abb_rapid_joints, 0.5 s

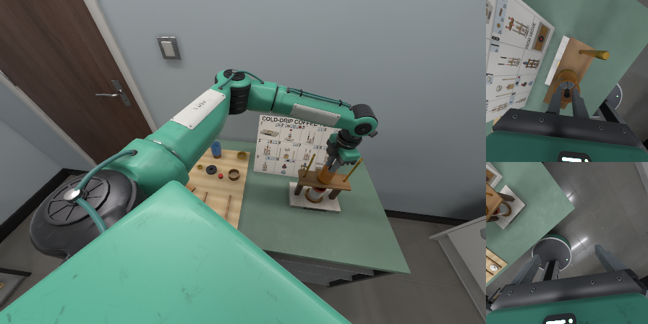R joints 109 64 -95 118 -77 97 -125, 487 -313 1148, 0 0 -100, 0 -100 0, 110. L joints 90 18 -98 83 91 -81 19, 638 35 982, 0 0 -100, -71 -71 0, 21. Torso joints 687. Base. Head 38 49. Camera 117 47 1474, 51 41 -76, 62 -78 0
T_ROB_R: MoveAbsJ [109.0,63.8,-94.6,118.1,-76.7,97.0,-125.2], vmax, fine, tool0;
T_ROB_R: g_MoveTo 110.0;
T_ROB_L: MoveAbsJ [90.3,18.4,-98.5,82.7,91.3,-81.4,19.0], vmax, fine, tool0;
T_ROB_L: g_MoveTo 20.7;
Set_torso [686.6];
Set_base [0.0,0.0,0.0];
Set_head [38.3,48.9];

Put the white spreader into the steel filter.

T_ROB_L: MoveAbsJ [92.6,18.9,-96.5,83.4,93.1,-84.3,19.1], vmax, fine, tool0;
Set_base [-0.1,0.0,0.0];
